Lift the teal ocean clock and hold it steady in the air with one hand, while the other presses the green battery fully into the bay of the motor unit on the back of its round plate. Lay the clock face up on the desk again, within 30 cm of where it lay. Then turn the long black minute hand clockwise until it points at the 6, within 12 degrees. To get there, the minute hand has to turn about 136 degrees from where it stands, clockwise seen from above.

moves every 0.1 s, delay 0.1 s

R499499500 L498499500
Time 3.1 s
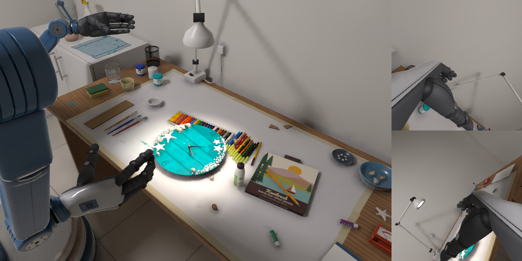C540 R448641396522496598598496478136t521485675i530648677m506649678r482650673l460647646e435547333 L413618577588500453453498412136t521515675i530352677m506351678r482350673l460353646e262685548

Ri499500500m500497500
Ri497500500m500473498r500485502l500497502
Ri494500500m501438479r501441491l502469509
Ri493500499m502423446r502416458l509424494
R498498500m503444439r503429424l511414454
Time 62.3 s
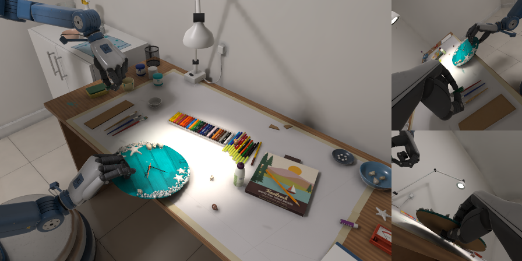C540 R442675425576540552531408525000t521537679i528556662m507558656r485558654l460598655e316626323 L410659513500600500423500563001t524450655i526420656m509436589r485439580l469441572e293601586

R498457537488490510500r499506502 L488489519500486500500
R497459542486489510500m500499501r500501501 L488489519500486500500
R497461544485487508500m501497500r501497500 L488489519501487500500
R497462545485486507500 L488488519501487500500
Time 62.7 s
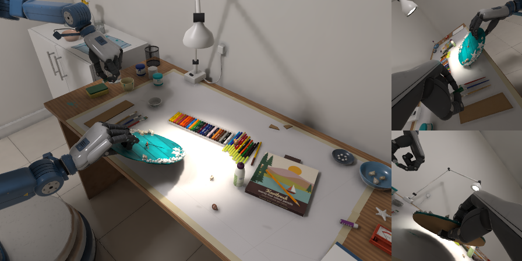C540 R441661443560562552538422549000t521537680i528556662m507559658r485560655l461598655e318623318 L405655521501600500411501546001t524450655i526420656m509436589r485439580l469441572e284601589

R497463546484484505500 L488488519500486500500e483495507
R497465547483482504500 L487489519500486500500
R498468545483481503500e576517506 L488489518500487500500
R498470542483480503500e586514510 L489490516500488501500
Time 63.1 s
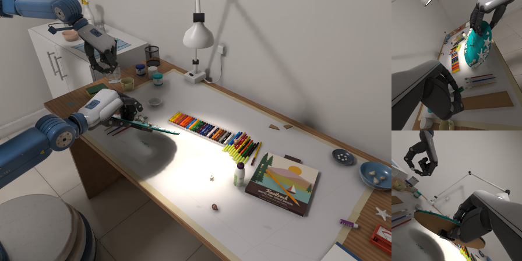C540 R440650460545576547530438573000t521537680i528556662m508558658r485559655l461598655e341630320 L401651528501600499404501529001t524450655i526420656m509436589r485439580l469441572e276600592

R497473538485480502500e590508514 L490491515501489501500
R497476535486481501500e591501517 L490491514501490500500
R497478533487481501500e593492519 L490491514500490500500
R497480529489482500500e590481517 L491491513500491500500
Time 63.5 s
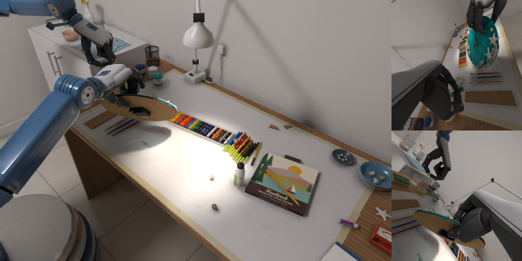C540 R439642475531587539509457590000t521537680i528556662m508558658r485559655l461598655e378631327 L398647535500600500401500513001t524450655i526420656m509436589r485439580l469441572e271599593

R497483525491483500500 L492493511500492500500t500496498i501505497
R497485523491484500500 L492493510501492500500
R497484522492485500500 L492492510501492500500
R497486521493485500500 L492493510500493500500
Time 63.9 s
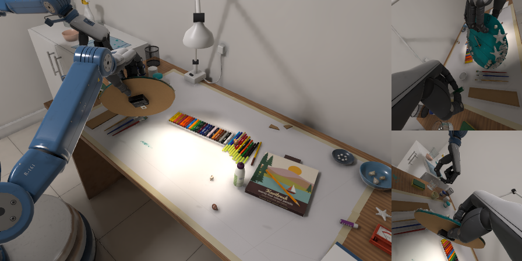C540 R438637485523592531488471595000t521537680i528556662m508558658r485559655l461598655e409621335 L395644539501600500400501501001t524450655i526420656m509436589r485439580l469441572e267599593

R497487520493485500500e544487532 L492494510500493500500
R498487520493484500500e533502541 L492494510500492500500
R497486521494483500500e524514550 L492493511500492501500
R496486522494482500500e519519557 L492493512500491501500
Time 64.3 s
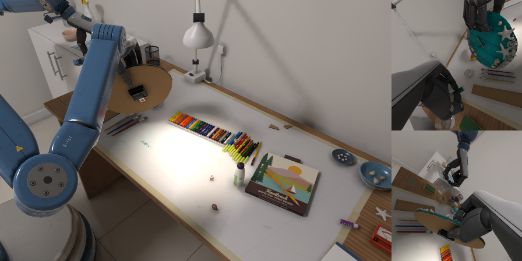C540 R437633493517595525466481592000t522537680i528556662m508558658r485559655l461598655e424619351 L392642544500600500401500489001t524450655i526420656m509436589r485439580l469441572e264598594

R495486522493481500500e516520564 L493492512500491500500
R494486523493478499500e516515567 L492493511500490500500
R494486524493476498500e522502564 L492493512501489500500
R494486524494475498500e526491560 L492493513501488500500
